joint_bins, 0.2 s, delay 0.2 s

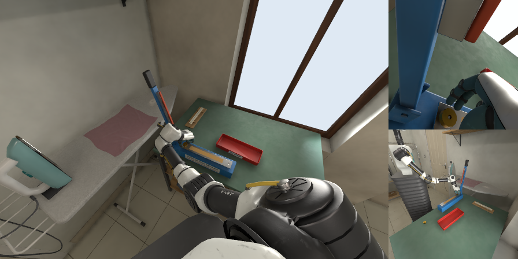R joints 29 -4 57 -39 -78 80, 549 -294 97, 0 1 -100, 30 -95 -1, 36, tips 15 21 125, 24 72 125, 6 72 125, -10 40 66, -21 39 59. Torso joints 449. Base. Head -33 46. Camera 60 -46 792, 58 -37 -72, -54 -84 0

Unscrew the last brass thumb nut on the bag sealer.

128 128 127 128 129 129 59 128 130 128 128 126 128 128 125 128 128 128 128 128 128 128 128 128 128 128 128 128
